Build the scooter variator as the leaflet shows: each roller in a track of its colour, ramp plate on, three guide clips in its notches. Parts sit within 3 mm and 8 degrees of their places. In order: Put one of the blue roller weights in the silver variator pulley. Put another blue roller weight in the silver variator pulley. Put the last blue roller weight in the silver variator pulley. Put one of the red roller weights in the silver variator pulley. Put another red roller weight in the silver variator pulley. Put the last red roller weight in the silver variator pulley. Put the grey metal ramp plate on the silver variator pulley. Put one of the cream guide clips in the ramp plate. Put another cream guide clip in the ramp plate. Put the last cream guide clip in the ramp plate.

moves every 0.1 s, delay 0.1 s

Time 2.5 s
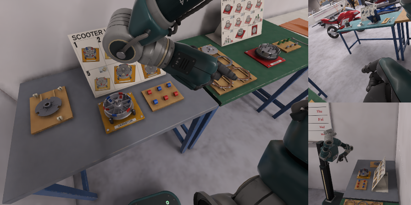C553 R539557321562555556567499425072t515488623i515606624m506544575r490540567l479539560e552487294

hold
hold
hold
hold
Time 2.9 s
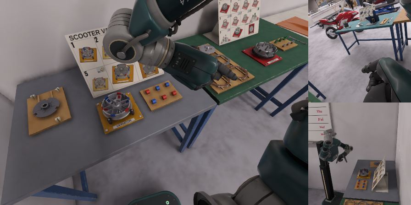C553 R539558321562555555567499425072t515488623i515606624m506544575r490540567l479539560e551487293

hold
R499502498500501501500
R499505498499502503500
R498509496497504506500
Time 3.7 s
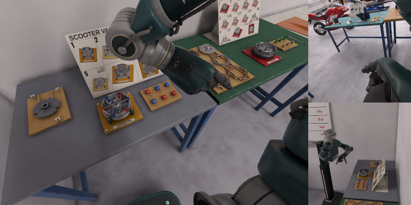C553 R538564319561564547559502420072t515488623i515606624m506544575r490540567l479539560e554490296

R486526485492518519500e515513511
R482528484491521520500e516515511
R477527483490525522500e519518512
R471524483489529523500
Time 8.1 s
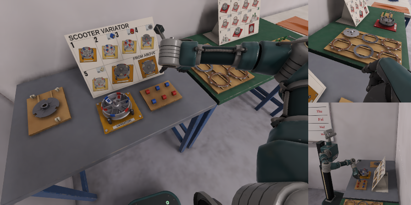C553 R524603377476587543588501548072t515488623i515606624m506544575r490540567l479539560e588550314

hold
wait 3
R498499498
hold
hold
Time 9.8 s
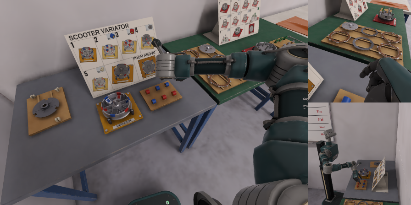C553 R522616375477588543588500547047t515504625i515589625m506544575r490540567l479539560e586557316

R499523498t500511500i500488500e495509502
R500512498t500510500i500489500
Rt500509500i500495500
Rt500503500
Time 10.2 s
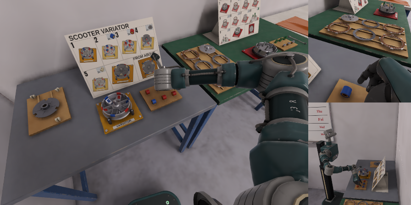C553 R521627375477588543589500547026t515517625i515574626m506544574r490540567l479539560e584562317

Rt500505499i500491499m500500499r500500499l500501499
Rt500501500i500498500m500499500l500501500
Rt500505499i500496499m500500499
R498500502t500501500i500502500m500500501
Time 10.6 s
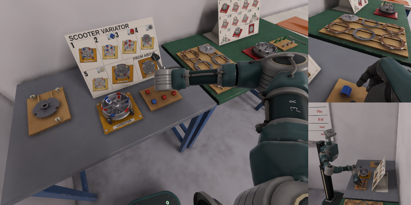C553 R522627375477587543589500547017t515523624i516567625m506543574r490540566l479539559e584562317

R498503506501500499500
R497507509501501499500
R497510510
R496510509t500504500i500497500
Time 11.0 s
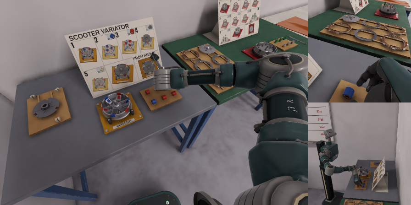C553 R521628377478587544589499546016t515525624i516569625m506543575r490540566l479540560e582563317

R497509507
R498506503t499504500i499497500
Rt499504500i499497500
Rt500504500i500496500
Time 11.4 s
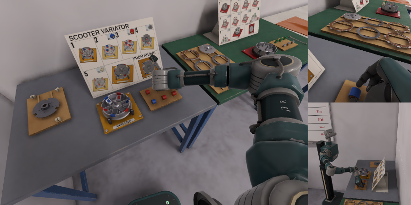C553 R520632380478587544589499546011t515528624i516566625m506543575r490540566l479540560e580565318

R499499499t500504500i500496500
Rt500501500m500500499
R499498499t501508497i501491497m500500498r500500498l500500498
R499489499t502515495i503485495m500500497r500500497
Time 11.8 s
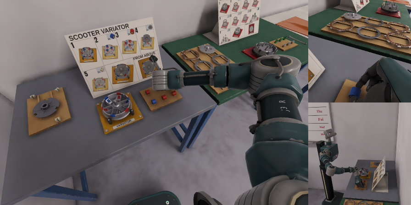C553 R520633380478587544589499546006t515532624i515563625m506543574r490540566l479540560e580565319

R498478498t502515495m500500497r500500497l501500497
R495467496500496498500t501515495i502486495m500500497r500500497e503481500
R490462492499492497500m500500497r500500497l501501498
R484466489498487495500m500500497r500500497l500500498
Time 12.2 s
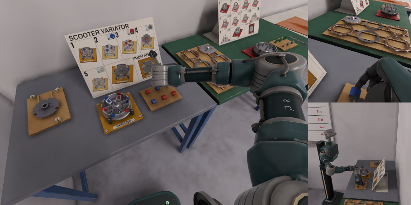C553 R519625380478588543588499547004t515533624i516561625m506544571r490540562l479540557e581561318

R480475486498484494500m500500497r500500497l500500498
R477484485498482493500
R476489485498481493500m500500497r500501497l500501498
R476491485498481493500
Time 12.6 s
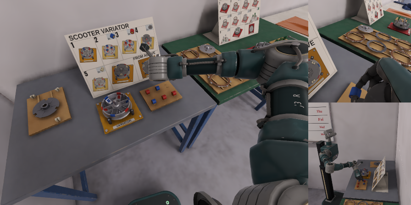C553 R512614375477590536576494565004t515533624i516561625m506544567r490540559l479540554e581555318

R477492485498482494500t502514496i502487496m500500497l500501498e495489502
R477492485498482494500m500501498r500501499l500501498e495490502
R476493485498481494500t502513496m500501498e494492502
R477494485498481494500t502512496r499502499
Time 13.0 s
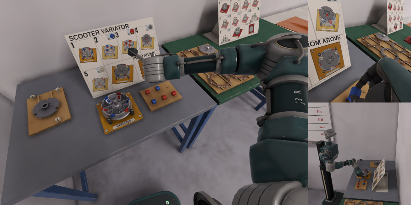C553 R503611369477593527556490582004t515534624i515562625m506544564r490541557l478541552e579551319

R477494485498482494500t502511497i502488496
R477495485498482493500i502489496
R475496485498481493500t501510497
R476497484498481494500i502490497
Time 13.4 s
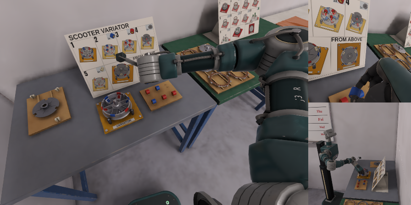C553 R494609363480596519532489594005t515533624i516561625m506545563r490543556l478542551e576548321

R476497484498482494500e491490503
R476498485498482494500t501512496i501489496
R476499485498482493500t501513496i501488496
R476500485498481494500
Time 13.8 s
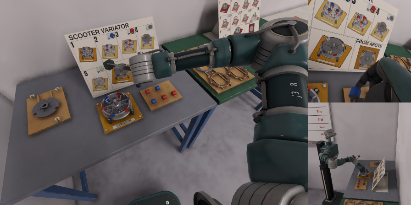C553 R484608357484598511506490599005t515533624i516561625m506545563r490543556l478542551e571545322

R476500485498481494500i502487496
R476500485498482494500
R476501484498482493500
R476504484498482493500e483493504
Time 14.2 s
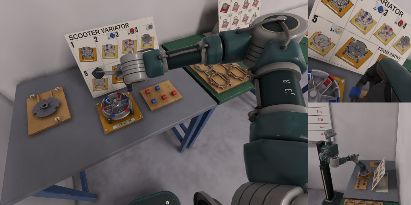C553 R475608351491600505479494598004t515534624i515561625m506545563r490543556l478542551e566543324

R477508485498482494500
R484513489498488496500
R492517494499493498500t501512496i502488496
R497513497
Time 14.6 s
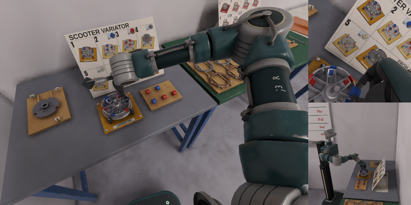C553 R467611346499600501457499590004t515534624i515561625m506545563r490543556l478542551e559542326

hold
hold
hold
R501507499501501500500
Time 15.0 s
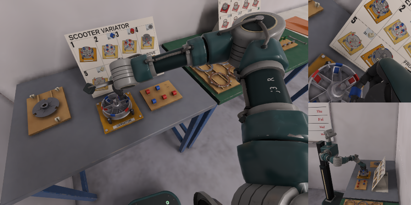C553 R466615345500600500455500589004t515534624i516561625m506545563r490543556l478542551e558544326

R502514500
R502519500501501501500
R500518500t501509498i501491498
R500516498t500503499i500497499
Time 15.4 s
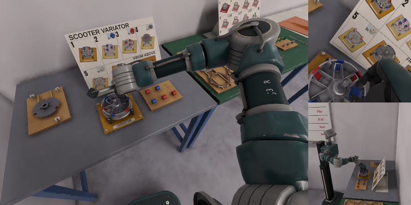C553 R467620346499600502456498590004t515534624i515561625m506545563r490543556l478542551e559547326

R499511498t500499500i500501500e497504501
R499506499t500499500
Rt500498500i500502500
Rt500498500i500502500
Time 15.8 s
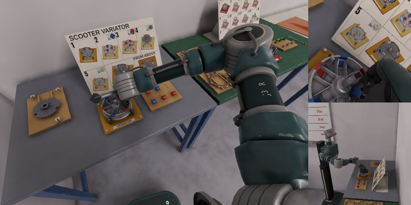C553 R467625346499600502456498590007t515532624i515563625m506545563r490543556l478542551e558550327

Rt500498500
Rt500497500m500499503r500499502l500499502
Ri500501500m500500504r500499504l500499503
R500493498m500498505r501497505l501498506
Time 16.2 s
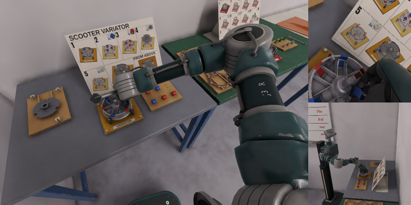C553 R467625346499600502456498590011t515529624i515565625m507544564r490542557l478541552e558550327

R500483499t501499500i500501500m500499507r500499506
R503474501501496499500t501496500i500503500m500500505l500500503
R508471504503491498500t500496500m500501504r500501503l500500502
R514475507504485498500m500500502r500500502
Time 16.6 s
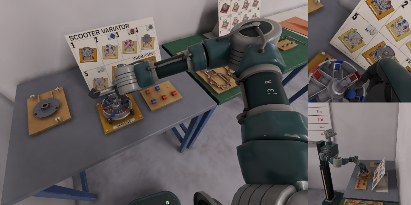C553 R468618346499600503453497588015t515526624i515568625m507543571r490540564l478540557e560547326

R517484508504482498500m500500502r500500502l501499502
R518492510504481497500e526492490
R517497510504481497500r500500501e524493490
R517498510505481498500e524494489
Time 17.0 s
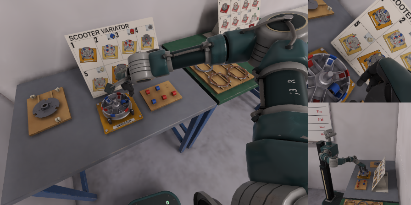C553 R475612350501600508432495573017t515524624i515569625m507543574r490540566l479539559e570542323

R518500509505481498500
R518499509506481498500
R518500509506481497500
R517501509506481497500
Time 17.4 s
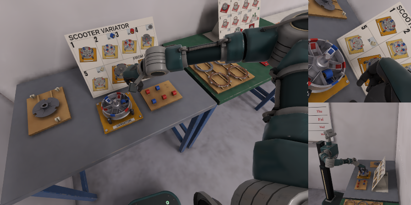C553 R482612355501599516415492552017t515524624i515569625m507543574r490540566l479539560e578540318

R517502509507481498500
R517502508507481498500
R518503508508482498500
R517503509509482498500
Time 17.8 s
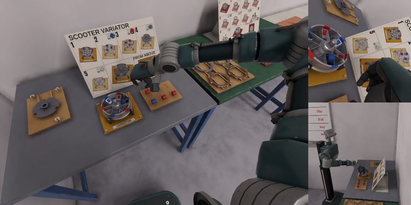C553 R489612359498597525404491527017t515524624i515569625m507543574r490540566l479539560e585539314

R517504508509482498500
R517505508509482498500
R517506507510482499500
R517506508510482499500
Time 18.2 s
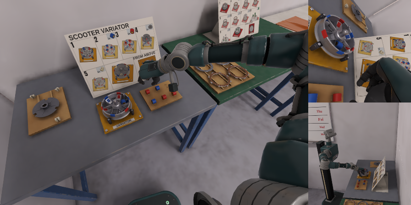C553 R496614363493593536400492502017t515524624i515569625m507543574r490540566l479539560e590542311

R517506508510482499500
R516505508510482499500
R516506507511482499500
R516508507511482499500
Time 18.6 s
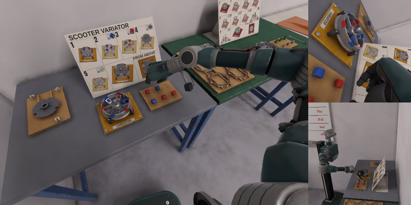C553 R503616367483588545403493476017t515524624i515569625m507543574r490540566l479539560e596551308

R517511508511483499500
R514515507509486499500e503515497
R509519504506491499500e499513500
R503517501503495499500e497510502
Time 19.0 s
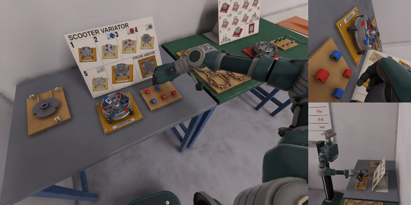C553 R509621371473581552410499456017t515524624i515569625m507543574r490540566l479539560e599558305

R500509500501498500500e498506501
Re499502501
hold
hold
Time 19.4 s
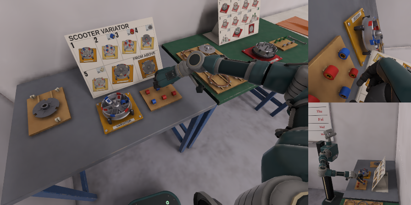C553 R509625371472581552412499453017t515524624i515569625m507543574r490540566l479539560e598561306

R498508499500501499500
R497517500t500502500i500498500
R495520502500501499500t500504500i500496500
R495515504i500496500
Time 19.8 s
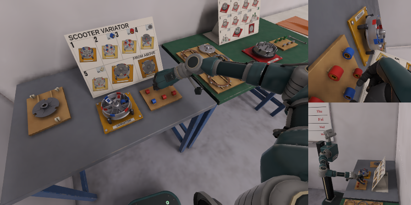C553 R509629372473581552411500454016t515525624i515568625m507543574r490540566l479539560e597562306

R496508503t500503500i500495500
Rt500503500i500495500
Rt500503500i500496500
Rt500503500
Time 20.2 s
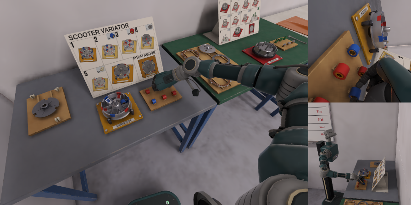C553 R508632373473581552411500454008t515529624i516562626m507543574r490540566l479539560e595564308

Rt500503500
R500494499t500505499i501492498r500500499l500500499
R500485499t501511496i502485495m500500497r500500497l500500497
R497473497499501500500t501514495i502484494l501500497e503485499
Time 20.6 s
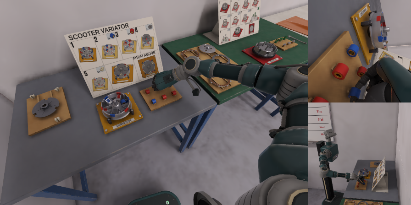C553 R508631373473581552411500454006t515531624i516560625m507543574r490540565l479539559e596564308

R493463494498502499500t501512496i502488495m500500497r500500497
R484460487495504499500t501513497i502488496m500500497r500500497l501501497
R474466479491507498500m500500497
R465474473488510498500t501515496i502486496m500500497r500500497l500500498
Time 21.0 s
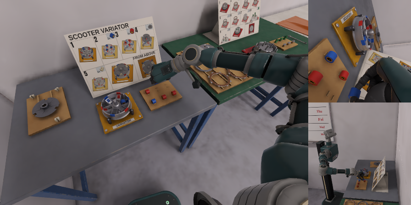C553 R504617370476584549409499458005t515531624i516559625m507544569r490540561l479540555e596557308

R460480470486512497500t501513496i502487496m500500497r500501497l500500498e480472514
R458485468485512497500t501511497i502488496m500500497l500500498e474470516
R458487468485512497500t501508498i502491497m500500497r500501498l500501498e470470516
R459491467485512497500t500506498i501493497r500501498e468475515
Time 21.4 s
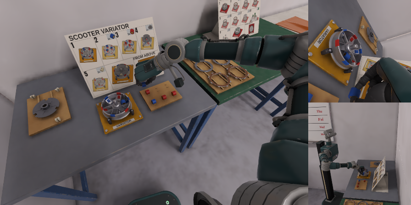C553 R489611358487593535404496473005t515532624i516560625m507544566r490541558l479540553e589546313

R459493467486512498500t501505498i501494498m500501498l500501499e465476514
R459497468486512498500t500505499i500495499m500501500r499501500l500501500e463477513
R459499468485512497500t501508498i501492498e460479512
R460502469485512497500t501511497i502489496r500501500e459482510
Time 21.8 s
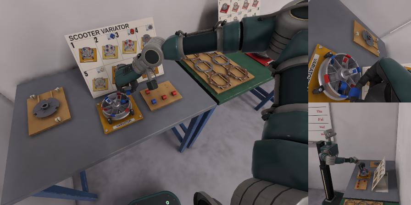C553 R473609345495598518401497490006t515531624i516560626m507545564r490542557l478541552e575535319

R462506470486512498500t501510498i502490497m500500499r500501499
R470512476489509498500t500509498l500500499
R483517485494505499500t501509498i501492498
R494516494t501508498
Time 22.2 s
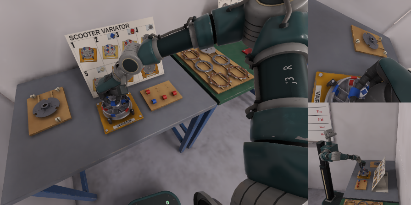C553 R460612334500600500400500505006t515531624i516560625m507545563r490543557l478541551e559529323

Rt501506498i501493498
Rt501505499i501494498m499500501r500500501l501500501
Rt500504499i500496499m499500503r500499502l501499502
Rt500504499r500499503l501499503
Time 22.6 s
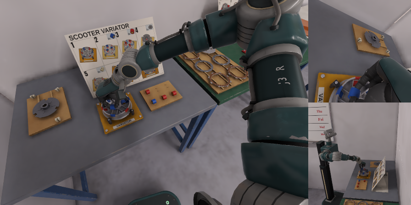C553 R459615333500600500400500506006t515531624i516560626m506545564r490543557l478541552e556530323

R499501499500501500500m500499503
R499507500500502499500t501504499r500499502
R499513501500503499500t501503499m500500502l500500501
R499517501500503499500m500500502l500500501
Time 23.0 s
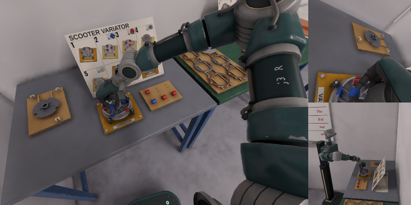C553 R459617334500600500400500507006t515531624i516560626m506543567r490541560l479540554e555530323

R499518500500502499500i500497499m500500501
R500515499t500501500i500499500m500500499e497512504
R500511498t499500500i500501500l500500499e501512503
R500505499t500499500i500501500e502509502
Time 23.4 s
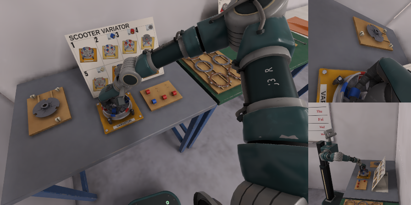C553 R459624334501600499400502510007t516530624i515561626m506544568r490541561l478540555e553533325

Rt500498500i500502500e501505501
Rt500497500i499503500
Rt500496500i499504500
Rt500498500i500505500m500500502r500500502l500500502
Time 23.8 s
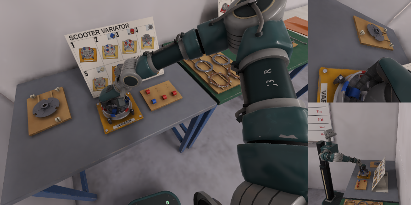C553 R459625334501600499400501510011t515528624i515563626m506544567r490541560l478540554e553534325

Rt500500501m500500505r500499503l500500503
Rt500501500i500501499m500500505r500499504
Rm500499503r500500502
R499495499m500500502r500500502l500500502
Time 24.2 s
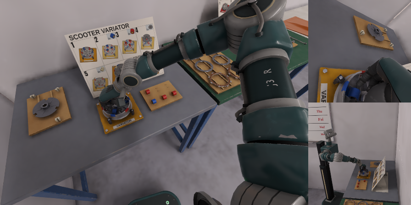C553 R459625334501600499400501510013t515527625i515567625m506543572r490540564l478540557e553534325

R499486498m500500502
R504476499502498500500t500497500i500503500
R512470501505495501500r500500501l501499501
R522473505509492502500l501499501
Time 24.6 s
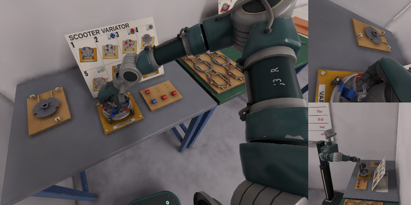C553 R460618334501600501400501508015t515526624i515568625m506543574r490540565l478540559e555532324

R529484507512490503500e535499490
R533494508513489503500e538504489
R533499508513488502500e540509488
R533501508513488502500e540515487
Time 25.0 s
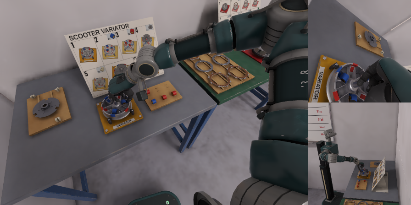C553 R472612338496598517400497494017t515524624i515569625m506543574r490540566l479539559e569531320

R534504508513488502500e540517485
R534505508514488503500e539520483
R534507509514487503500e538522481
R534509508514487503500
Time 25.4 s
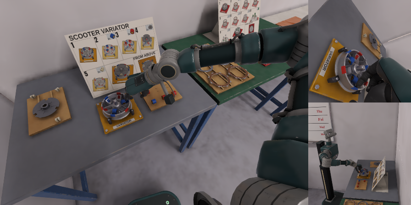C553 R485614343487593534403496476017t515524624i515569625m506543574r490540566l479539559e585537314

R534511509513488502500
R534513508513488502500
R532517508513488502500
R525520507510491502500
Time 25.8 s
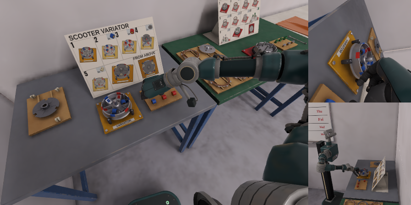C553 R499618347477585547409498459017t515524624i515569625m506543574r490540566l479539559e599548305

R513521504506495501500
R503516501
R499508499
hold
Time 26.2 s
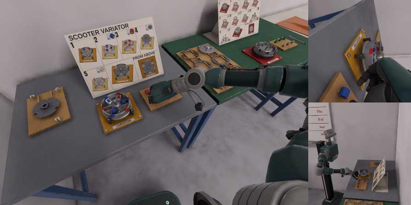C553 R504625349472581552412500453017t515524624i515569625m506543574r490540566l479539559e604555301

hold
hold
R499508500
R497516501500501499500t500503500i500499500e495503506
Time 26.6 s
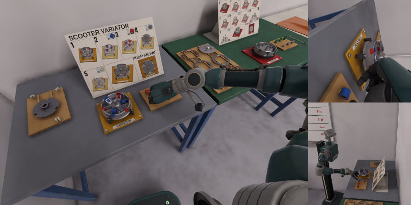C553 R504625349472581552412500453017t515524624i515569625m506543574r490540566l479539559e604555301

R496519503t500505500i500493500e493502508
R495514505t500505500i500491500e493505507
R497508503t500505500i500496500e496505504
Rt500504500i500497500e499502501
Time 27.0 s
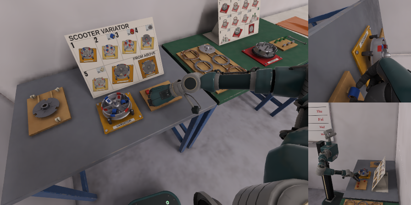C553 R503633351473581552411500454009t515529624i515563625m506543574r490540566l479539559e601557304

Rt499500500i500499500
Rt500507498i501492498m500500499r500500499l500500499
Rt501514495i502485495m500500497r500500497l500500497
R499494499t502516495i503484495l501500497
